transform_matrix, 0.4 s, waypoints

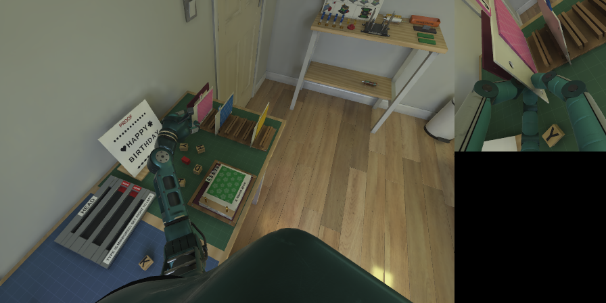R 540 -432 117, 22 -84 -50, -55 31 -78, 0, tips 0 -6 151, 8 5 152, -6 3 150. Base. Head -52 52. Camera 77 -59 672, 39 -49 -78, -78 -62 0
matrix: -0.808 -0.545 0.223 0.540 -0.443 0.315 -0.839 -0.432 0.388 -0.777 -0.496 0.117; gripper: 0.000; thumb: 0.000 -0.006 0.151; index: 0.008 0.005 0.152; middle: -0.006 0.003 0.150
base: 0.000 0.000 0.000
head: -0.900 0.902

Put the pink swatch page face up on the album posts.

matrix: -0.809 -0.541 0.227 0.540 -0.447 0.318 -0.836 -0.432 0.380 -0.779 -0.499 0.123; gripper: 0.042; thumb: 0.000 0.022 0.129; index: -0.030 -0.017 0.115; middle: 0.027 -0.015 0.117
base: 0.000 0.000 0.001
